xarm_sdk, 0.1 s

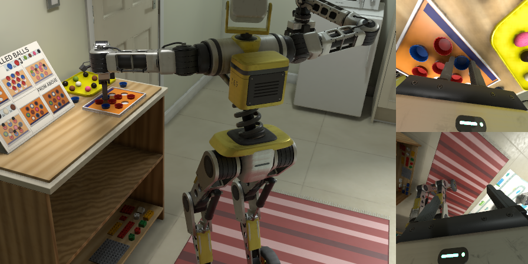R 279 -395 244, 0 0 -100, 0 -100 0, 110. L 500 410 40, 0 0 -100, 98 -18 0, 34. Base. Camera -1310 759 851, 80 -35 -48, -38 -92 4
right.set_servo_cartesian([278.6, -394.8, 244.4, -180.0, 0.0, 0.0])
right.set_gripper_position(850)
left.set_servo_cartesian([500.4, 410.0, 40.4, 179.8, 0.2, 79.5])
left.set_gripper_position(265)
base.move(0.0, 0.0, 0.0)

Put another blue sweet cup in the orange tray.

right.set_servo_cartesian([278.7, -394.7, 244.5, -180.0, 0.0, 0.0])
left.set_servo_cartesian([500.4, 410.0, 39.4, 179.9, 0.2, 79.5])
left.set_gripper_position(381)
